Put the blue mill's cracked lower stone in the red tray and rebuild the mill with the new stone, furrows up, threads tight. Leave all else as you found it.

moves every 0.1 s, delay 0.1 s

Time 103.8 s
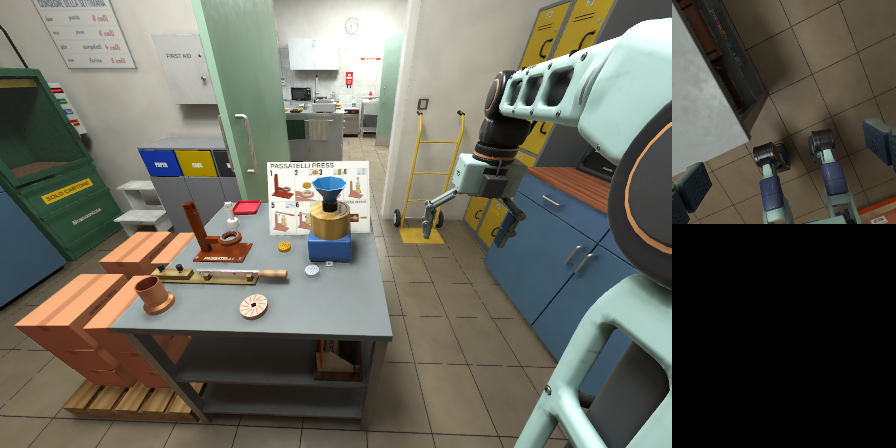C533 R567572350500600501598500480138e543505265 E512533

hold
R500497500
R500491500e500491500
R500483500e500482500
R500476500e500478500
R500474500e500479500
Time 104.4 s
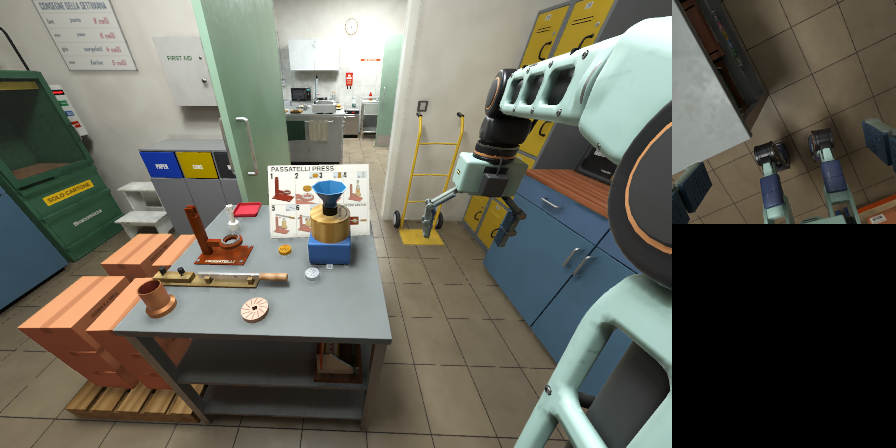C533 R567572350500600501598500480138e543506265 E512533

R500477500e500479500
R500480500e500479500
R500481500e500479500
R500484500e500479500
R500492500e500486500
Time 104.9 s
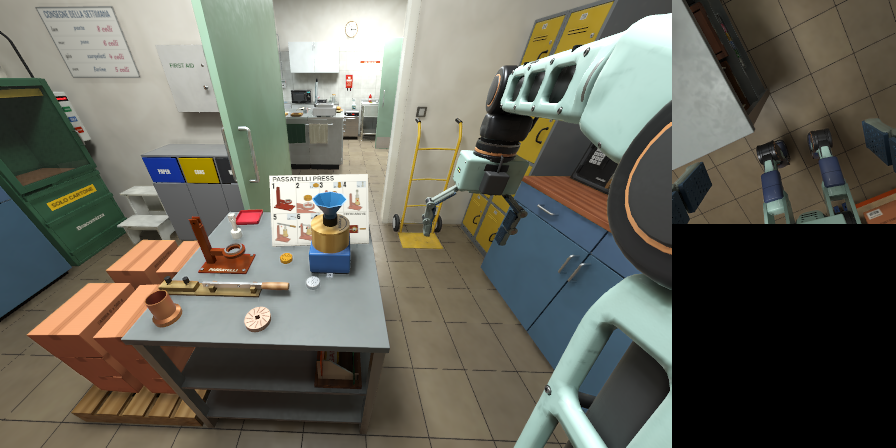C533 R567571350500600501598500480138e543506265 E512533

hold
hold
hold
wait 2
B500499501
B501498503
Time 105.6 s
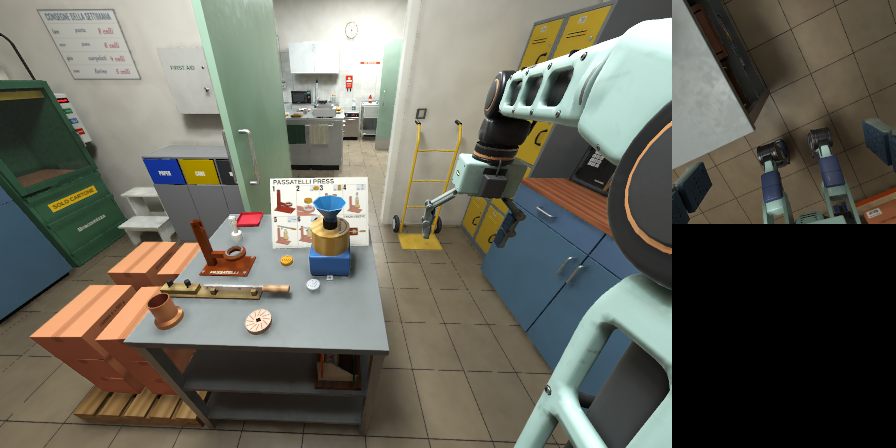C533 R567572350500600501598500480138e543505265 E512533

B502496506
B503494508
B504491511
B505489513
B506488516
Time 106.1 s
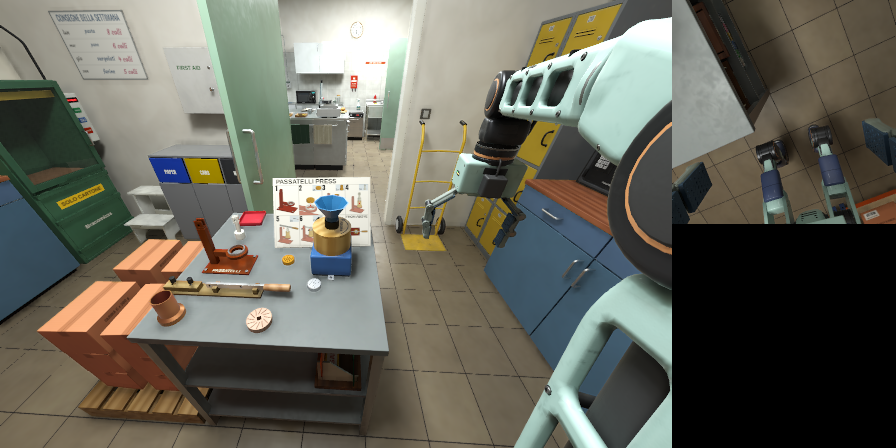C533 R567572350500600501598500480138e543504265 E512533

B506486518
R500500500 B507485521
B508483523
B509481526
B510479528
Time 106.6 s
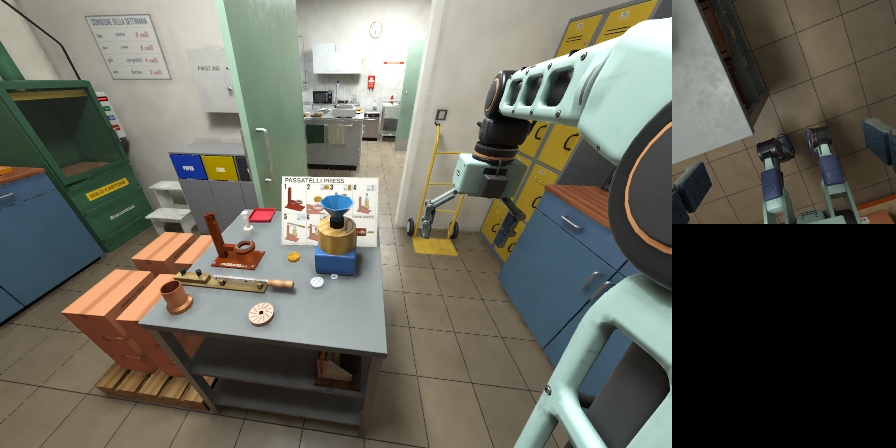C533 R567572350500600501598500480138e543505265 E512533

B511477530
B511476531
B512475534
B513473536
B514471538
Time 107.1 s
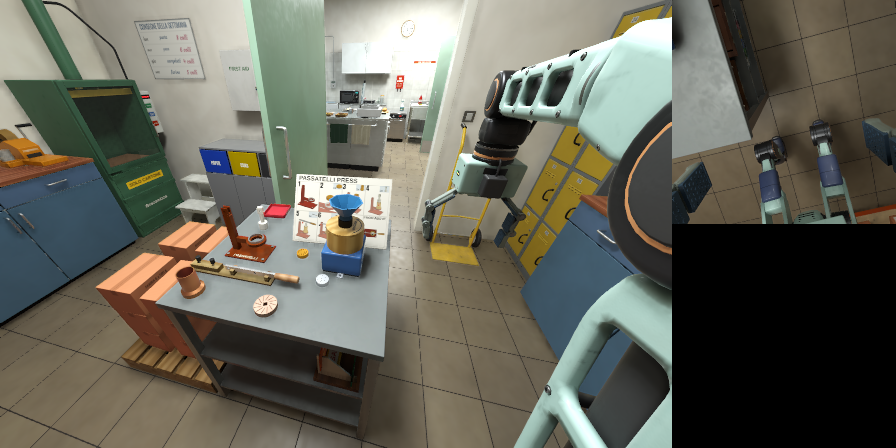C533 R567572350500600501598500480138e543505265 E512533

B515470540
B515469542
B516468543
B516467544
B517466546
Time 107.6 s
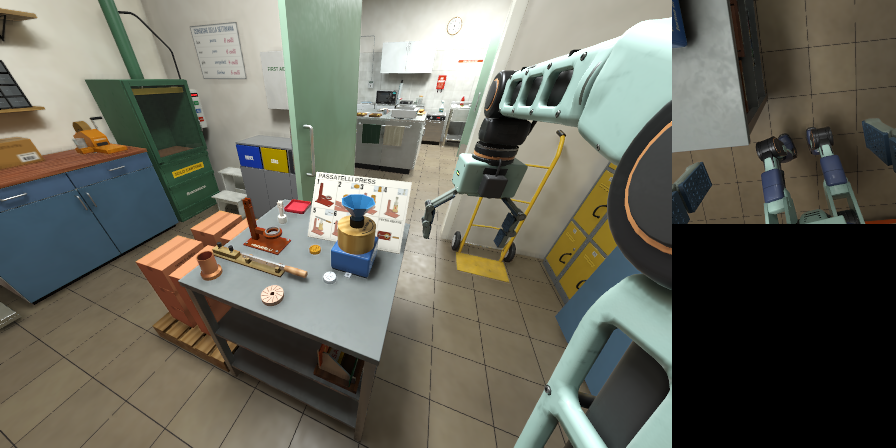C533 R567572350500600501598500480138e543504265 E512533

B517464548
B518464548
B519463549
B519463550
B519461552
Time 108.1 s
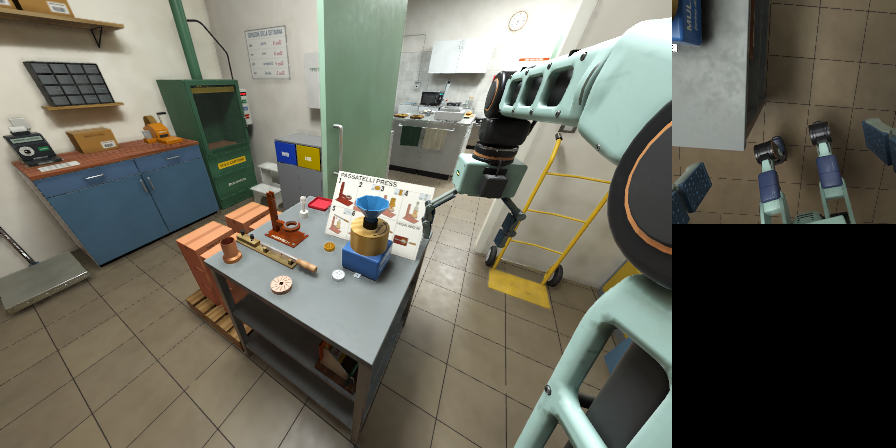C533 R567572350500600501598500480138e543505265 E512533

B519461552
B519461552
B520461553
B520461553
B520461553
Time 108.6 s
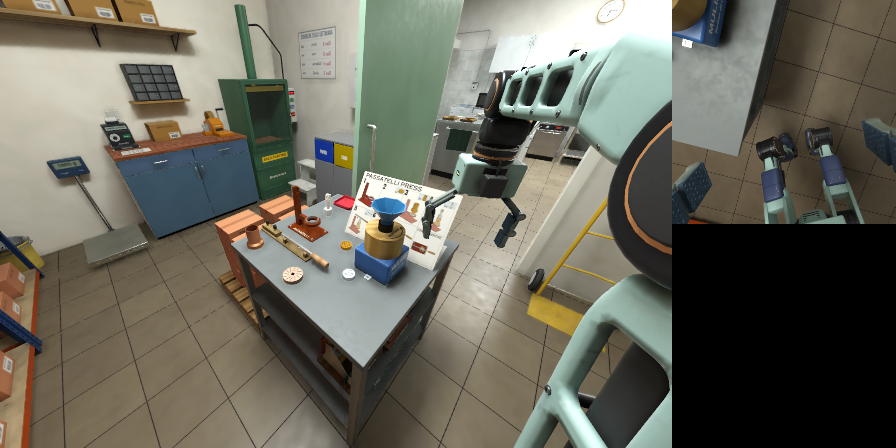C533 R567572350500600501598500480138e543505265 E512533

B520460553
B520459554
B520460554
B520461553
B519461552
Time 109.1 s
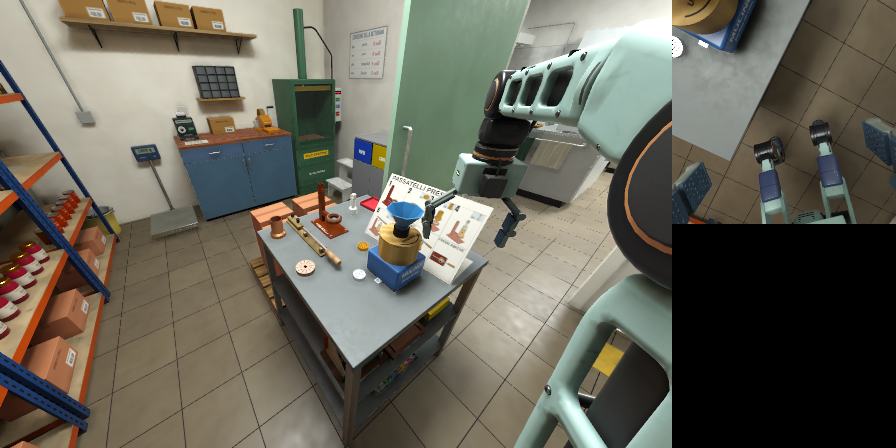C533 R567572350500600501598500480138e542505265 E512533

B519462552
B519462551
B519462551
B518463549
B518464548
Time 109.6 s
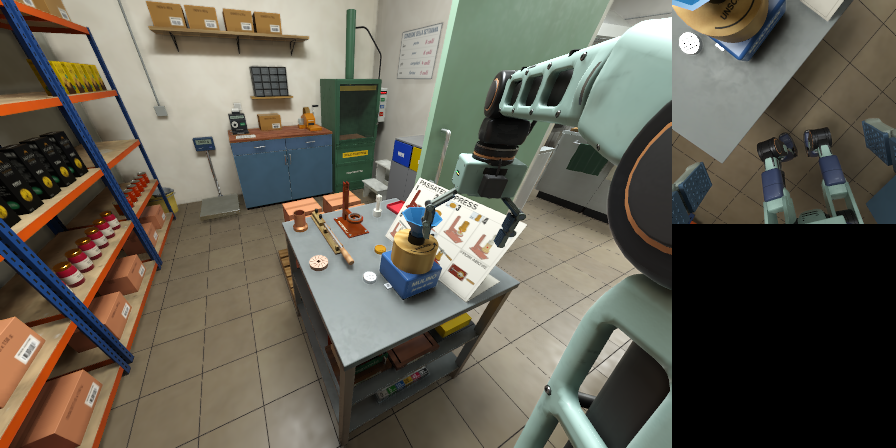C533 R567572350500600501598500480138e543505265 E512533

B518464548
B517465547
B517466545
B516468544
B515469542
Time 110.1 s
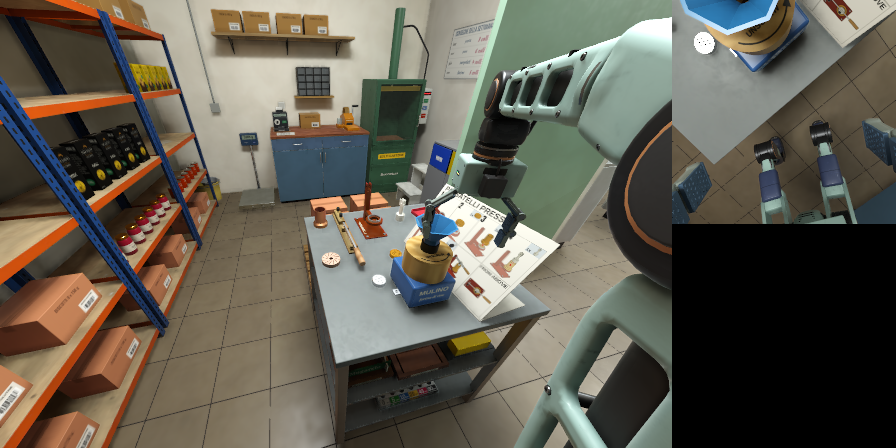C533 R567572350500600501598500480138e543505265 E512533

B514470540
B514471538
B514472537
B513474535
B512475533
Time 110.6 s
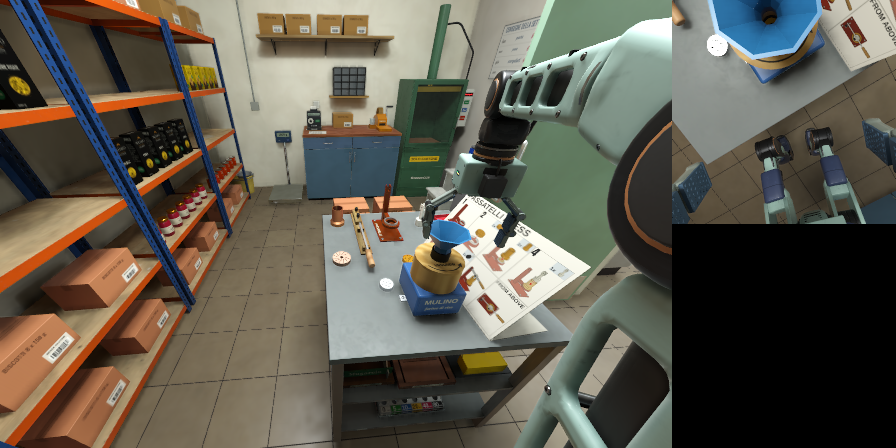C533 R567572350500600501598500480138e543505265 E512533

B511477530
B510479529
B509481526
B508482524
B508483522
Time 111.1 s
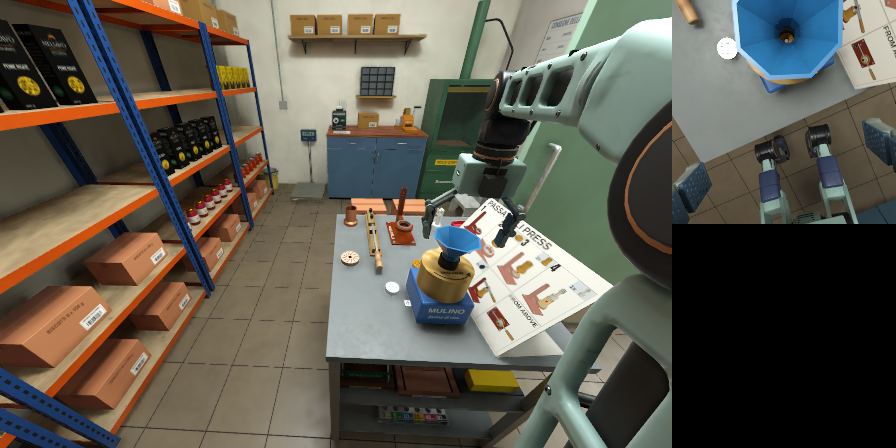C533 R567572350500600501598500480138e543505265 E512533

B507485519
B506487517
B505489514
B504491512
B503493510
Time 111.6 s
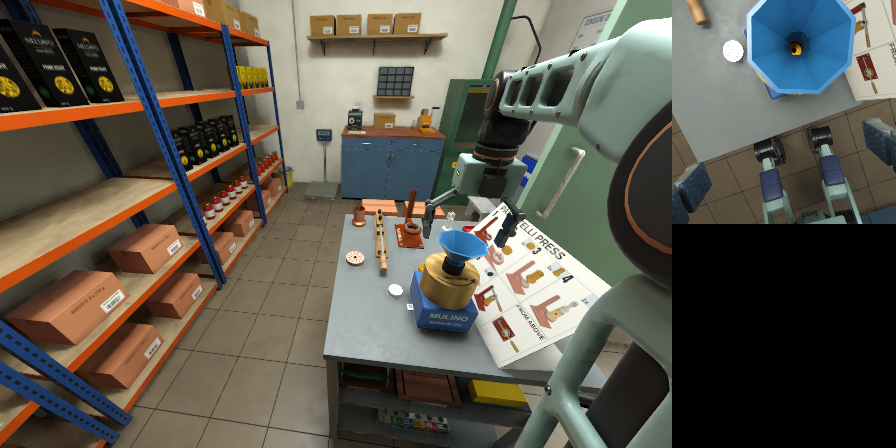C533 R567572350500600501598500480138e543505265 E512533

B502495507
B501497504
hold
hold
hold
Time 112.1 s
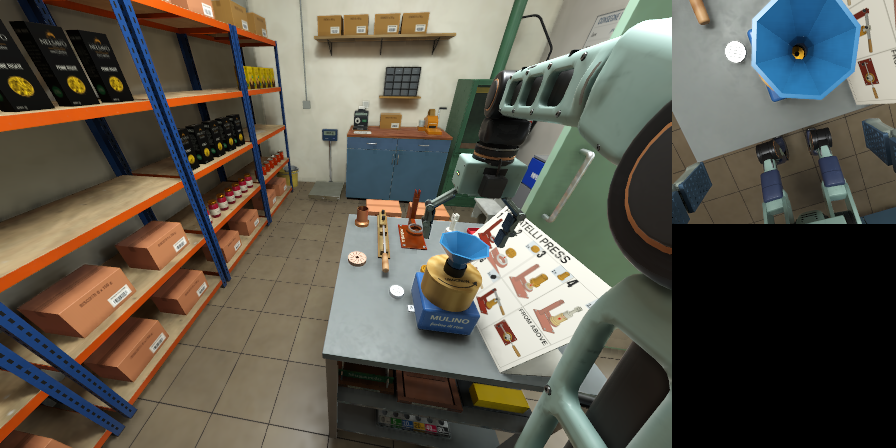C533 R567572350500600501598500480138e543505265 E512533

R506497506500503500500
R512496514500507500500
R521502525500511500500
R526510531499514500500
R527516532499515500500
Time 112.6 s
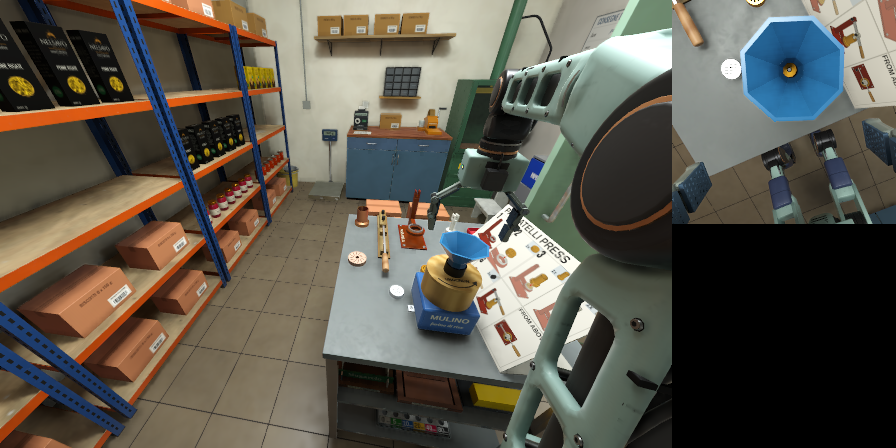C533 R574572357500600501595500468138e545506272 E512533

R524518528500514500500
R517516519501510499500
R509513510501506499500
R503507504
hold
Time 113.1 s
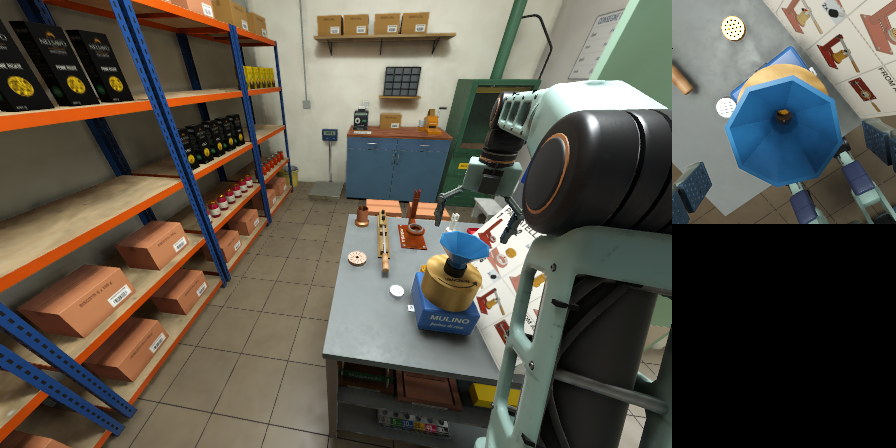C533 R583580368500600500587500451138e550513287 E512533

hold
hold
R500510500
R501519501
R501523501
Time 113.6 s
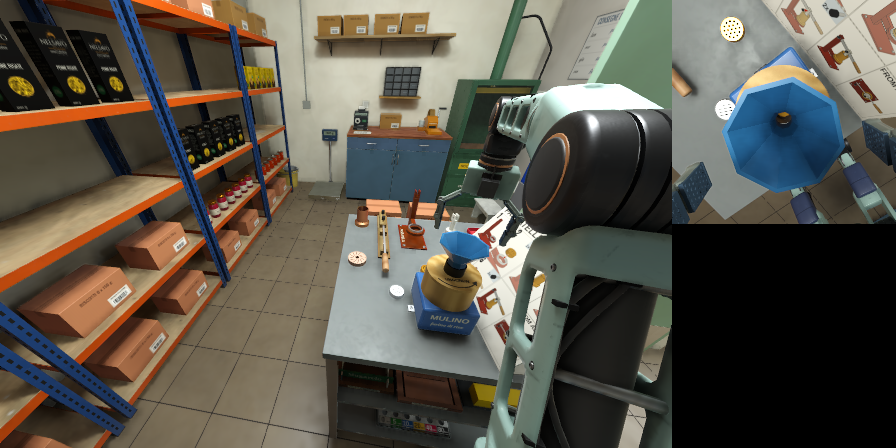C533 R583583369500600500587500451138e550513288 E512533

R501521500
R500517500
R500512500
R500506500
hold
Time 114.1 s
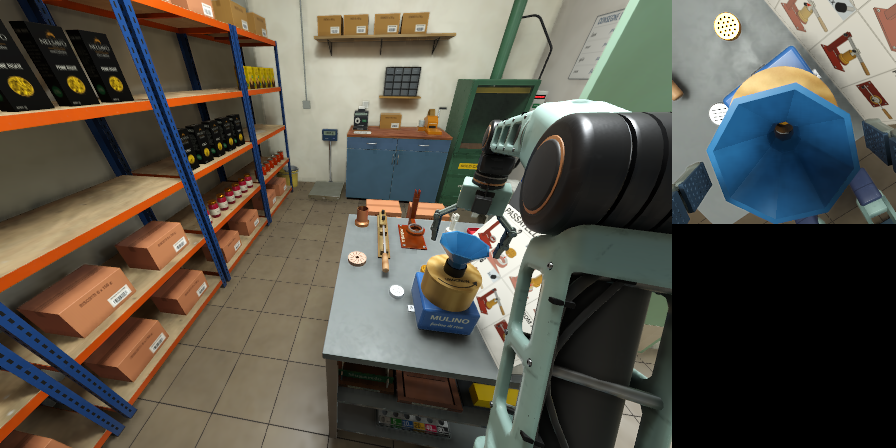C533 R583592369500600500587500451138e550513288 E512533

hold
R500500500500501500476
hold
R500500500500500500500
hold
hold
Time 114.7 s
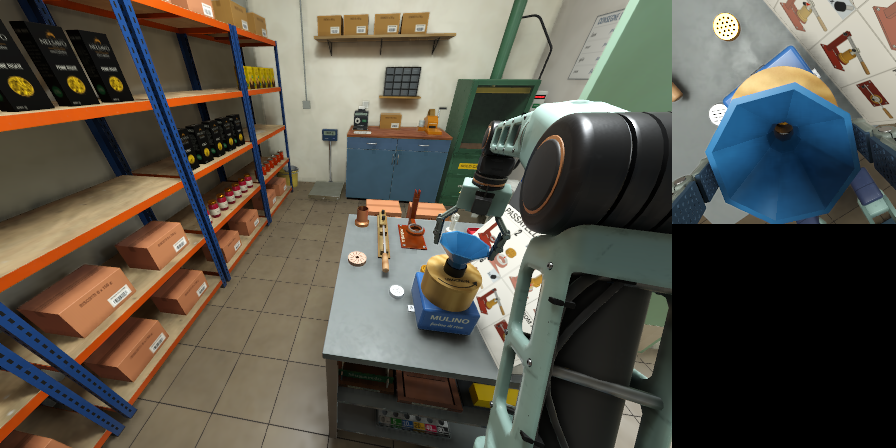C533 R583592369500600500587500450116e550513288 E512533

hold
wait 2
R500492500
R500482500
R500471500
R498466502
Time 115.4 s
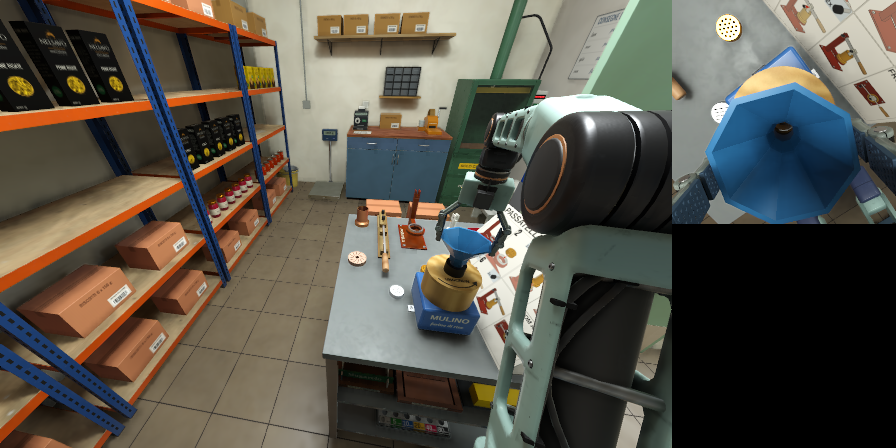C533 R583587369500600500587500450115e550513288 E512533

R484476507
R469493513
R460511517
R458522518
R458527518
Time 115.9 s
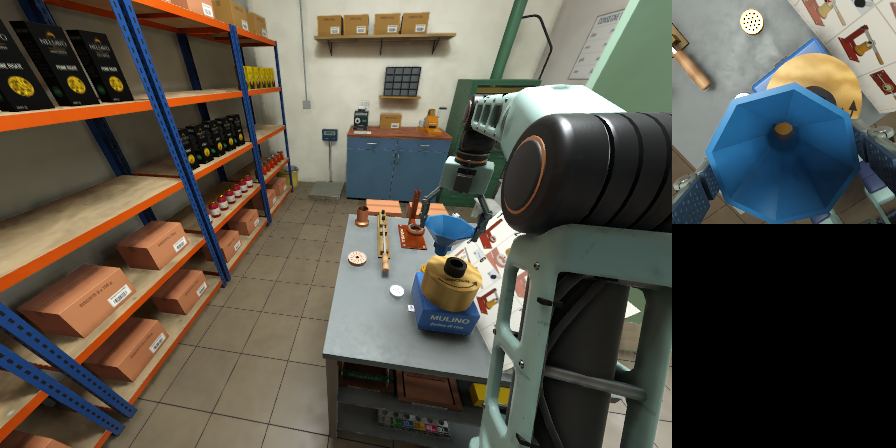C533 R570583374500600500587500450115e547514290 E512533

R459529517
R460531517
R460532517
R461533516
R462534516
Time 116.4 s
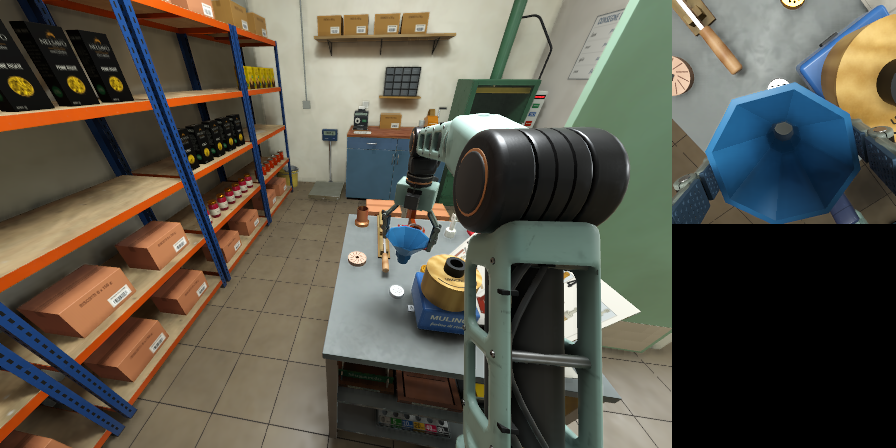C533 R548599383500600500587499450115e540517296 E512533

R464535515
R465537515
R466539514
R469540513
R476543510
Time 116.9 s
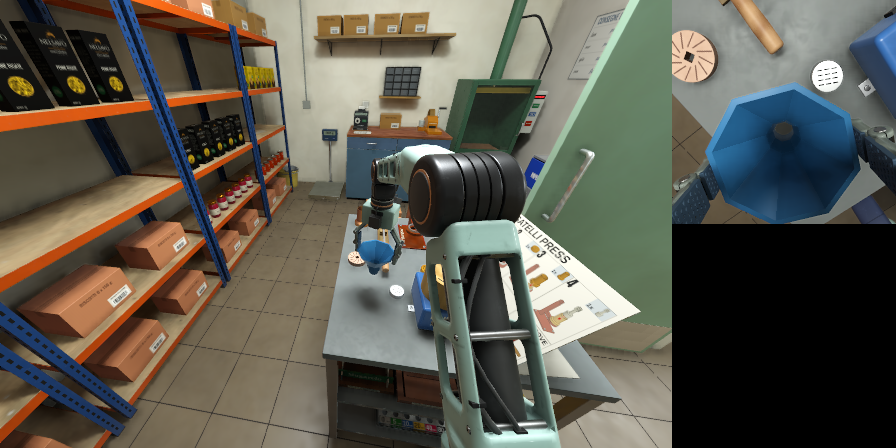C533 R528620391500600499587499450115e533525306 E512533

R483545507
R491540503
R497532501
R500521500
R501513500
